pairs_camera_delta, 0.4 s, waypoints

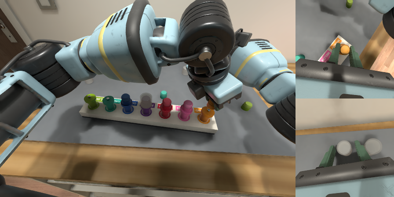R 268 -193 653, -11 0 99, 99 -7 11, 54. L 179 8 332, 47 49 73, 31 69 -66, 25. Base. Head 10 46. Camera 371, 0 -69 -72

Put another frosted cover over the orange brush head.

R: position x=+0 y=+3 z=+4 grip=-21 | L: position x=-1 y=+15 z=+16 rotation rx=+0.1 ry=+0.0 rz=+0.0 grip=-25 | base forward=+0 left=+0 turn_left=+0.0 | head pan=+0.0 tilt=-0.1
